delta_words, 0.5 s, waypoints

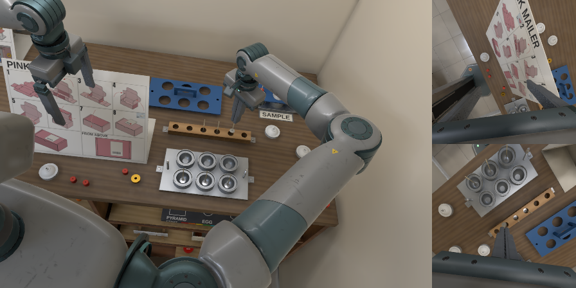R 161 813 632, 0 100 1, -66 0 75, 1. L -290 660 532, 0 100 -1, 32 1 95, 128. Base. Camera 950, 10 84 54, 99 -12 0

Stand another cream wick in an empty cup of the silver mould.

R left 7 up 9 near 104 tipaway 0 close 1 L near 1 B500500500
